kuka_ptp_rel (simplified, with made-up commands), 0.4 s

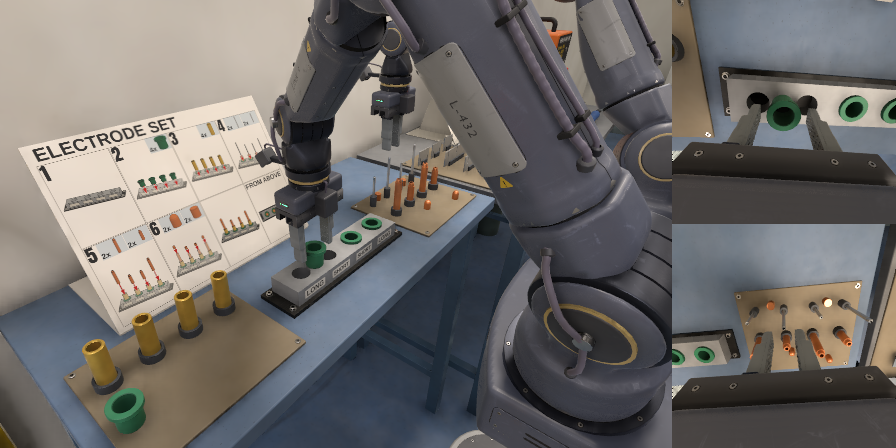R joints -10 38 -7 77 -17 67 11, 549 -206 141, 0 0 -100, 0 -100 0, 26. L joints -4 34 6 102 -26 49 27, 469 152 72, 1 -6 -100, 0 -100 6, 56. Torso joints 528. Base. Camera 73 574 448, 55 -67 -50, -77 -64 0

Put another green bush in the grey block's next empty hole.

L: PTP_REL {A1 -2.37, A2 0.50, A3 -1.12, A4 -0.68, A5 -1.92, A6 2.02, A7 2.41}
